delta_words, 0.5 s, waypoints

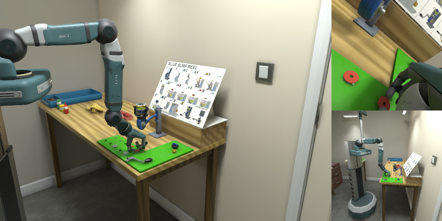R -139 578 1150, 0 100 0, 87 0 49, 10, tips 17 29 107, 18 64 108, 6 43 66. Base. Camera 1391, 0 30 95, 100 0 0

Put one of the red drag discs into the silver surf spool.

R right 4 up 75 away 24 tipaway 0 close 10t500503498i501496499m500501498 B500500500
